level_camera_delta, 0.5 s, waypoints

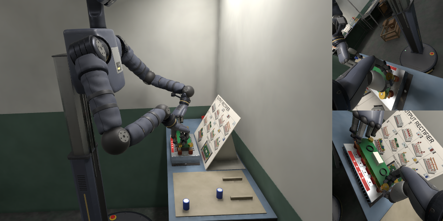R 48 519 1004, -1 100 0, 84 0 54, 17, tips 14 30 124, 24 63 125, 5 62 125, -10 43 56, -22 42 51. L 46 518 1221, 1 100 0, 62 0 78, 17, tips 15 -31 124, 25 -62 126, 6 -63 125, -10 -42 56, -22 -42 51. Base. Camera 1475, -1 32 95, 100 4 0

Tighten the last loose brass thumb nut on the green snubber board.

R499500501499620500485t504514496i498491497m500495498r500501500l501499501 L501499500501590501486t501490497i498507498m500505498r500499500l501500500 B500500500
